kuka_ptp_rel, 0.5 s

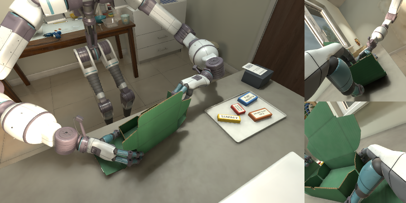R joints 54 56 -54 95 130 -18 -9, 707 -175 801, -1 88 -47, 100 4 6, 119, tips 20 -23 146, 31 137 148, 6 136 152. L joints 59 41 -39 89 121 -59 -76, 705 97 871, 7 -63 -78, -8 77 -63, 75, tips 21 -10 153, 29 -105 155, 6 -106 155. Torso joints 455. Base. Camera 1101 -300 1420, -61 39 -69, 58 82 -5

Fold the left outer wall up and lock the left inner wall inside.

R: PTP_REL {A1 0.10, A2 0.06, A3 -0.13, A4 0.12, A5 -0.08, A6 0.12, A7 0.12}
R: SET_thumb({thumb_x -1.2, thumb_y -1.2, thumb_z 0.0})
L: PTP_REL {A1 -3.38, A2 -4.16, A3 3.62, A4 -2.67, A5 6.14, A6 -0.83, A7 -6.92}
L: GRIP(75.0)
